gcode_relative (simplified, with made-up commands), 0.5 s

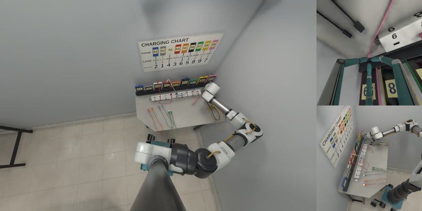R 705 -348 48, 53 -11 -84, 59 76 27, 13, tips 0 -13 200, 12 7 199, -11 6 199. Base. Camera 38 1 1080, 35 8 -93, 20 -98 -1

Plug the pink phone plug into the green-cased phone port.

G91 G1 X14.0 Y-4.8 Z-27.2 A0.0 B1.0 C-5.0 S14.9
